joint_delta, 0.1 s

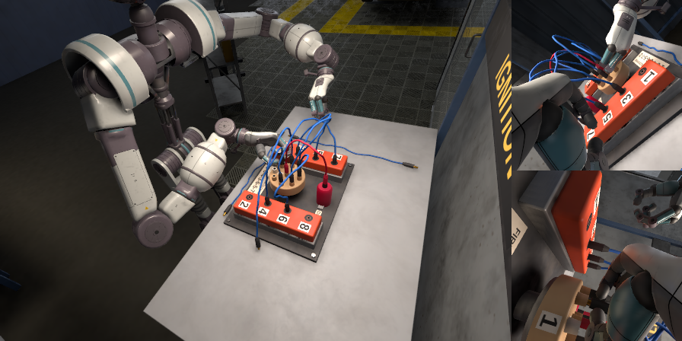R joints 28 27 -74 132 -45 -81 -9, 464 31 135, 83 -46 -31, 50 87 6, 7, tips 24 39 134, 27 78 135, 8 54 93. L joints 32 77 -38 115 121 -46 -85, 523 299 163, 32 -25 -91, 2 97 -26, 6, tips 24 -39 133, 26 -77 135, 9 -54 93. Torso joints 562. Base. Camera 800 -596 807, -43 57 -70, 87 48 -14

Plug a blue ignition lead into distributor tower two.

R502496506506498495497500t500500500i500501500m500500500 L500500500500500500499499t500500500i500500500m500500500 B500500500
